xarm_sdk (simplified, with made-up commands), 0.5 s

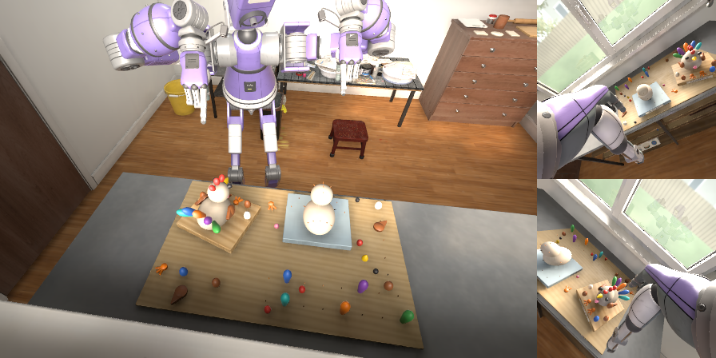R 535 -125 327, 0 0 -100, 100 0 0, 72, tips 15 -12 123, 15 106 124, 6 44 74, -10 40 66. L 427 278 329, 2 2 -100, -100 9 -2, 56, tips 15 2 125, 15 -95 126, 6 -43 74, -10 -41 66. Base. Camera 1204 -1 728, -69 5 -72, 7 100 0
right.set_servo_cartesian([534.7, -125.2, 327.0, 180.0, 0.0, 90.0])
right.set_gripper_position(636)
right.move_thumb(15.1, -12.3, 123.0)
right.move_index(15.3, 105.5, 123.8)
right.move_middle(6.0, 43.5, 74.2)
right.move_ring(-10.1, 40.5, 66.3)
left.set_servo_cartesian([426.9, 277.6, 328.5, -178.9, 1.2, -95.3])
left.set_gripper_position(497)
left.move_thumb(15.4, 2.1, 125.1)
left.move_index(15.4, -94.7, 125.8)
left.move_middle(6.0, -43.4, 74.1)
left.move_ring(-10.0, -40.6, 66.3)
base.move(0.0, 0.0, 0.0)

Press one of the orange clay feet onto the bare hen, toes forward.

right.set_servo_cartesian([534.8, -125.2, 326.9, 180.0, 0.0, 90.0])
right.set_gripper_position(635)
right.move_thumb(14.9, -12.0, 123.1)
right.move_index(15.4, 105.7, 124.1)
right.move_middle(5.9, 43.2, 74.7)
right.move_ring(-10.0, 40.6, 66.3)
left.set_servo_cartesian([475.9, 221.2, 259.6, -175.7, 6.5, -115.0])
left.set_gripper_position(253)
left.move_thumb(16.2, -17.5, 106.9)
left.move_index(15.4, -79.0, 108.6)
left.move_middle(6.0, -43.2, 74.6)
left.move_ring(-9.7, -40.1, 66.8)
